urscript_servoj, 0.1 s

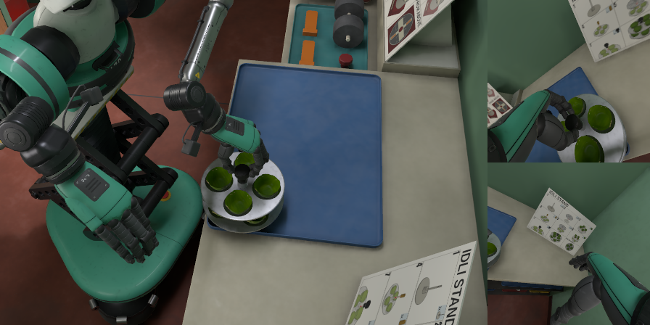R joints 30 98 16 113 93 -87 30, 447 -395 319, 0 0 -100, 99 -10 0, 96, tips 15 -12 123, 21 106 124, 4 106 125, -13 107 122, -28 104 102. L joints 129 0 -109 90 83 -85 113, 507 -93 140, 0 -1 -100, -91 -41 0, 27, tips 15 -25 124, 24 -67 125, 6 -67 125, -10 -40 65, -21 -39 59. Torso joints 182. Base. Camera 827 -714 1073, -28 54 -79, 90 44 -1
servoj([0.5276, 1.7102, 0.2855, 1.9656, 1.6249, -1.5135, 0.5175]) # right
rq_move(0) # right
set_thumb([0.015, -0.012, 0.123]) # right
set_index([0.021, 0.106, 0.124]) # right
set_middle([0.004, 0.106, 0.125]) # right
set_ring([-0.013, 0.107, 0.122]) # right
set_little([-0.028, 0.104, 0.102]) # right
servoj([2.2440, -0.0080, -1.8967, 1.5681, 1.4442, -1.4903, 1.9645]) # left
rq_move(184) # left
set_thumb([0.015, -0.025, 0.124]) # left
set_index([0.024, -0.067, 0.125]) # left
set_middle([0.006, -0.067, 0.125]) # left
set_ring([-0.010, -0.040, 0.065]) # left
set_little([-0.021, -0.039, 0.059]) # left
set_torso([0.182])
set_base([0.000, 0.000, 0.0000])

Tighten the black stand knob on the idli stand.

servoj([0.5210, 1.7131, 0.2835, 1.9677, 1.6244, -1.5069, 0.5203]) # right
servoj([2.2454, 0.1138, -1.9012, 1.6983, 1.3530, -1.2940, 1.7149]) # left
rq_move(226) # left
set_thumb([0.016, -0.042, 0.119]) # left
set_index([0.023, -0.061, 0.123]) # left
set_middle([0.006, -0.060, 0.122]) # left
set_ring([-0.010, -0.040, 0.063]) # left
set_little([-0.020, -0.039, 0.056]) # left
set_torso([0.183])
set_base([0.000, 0.000, -0.0001])
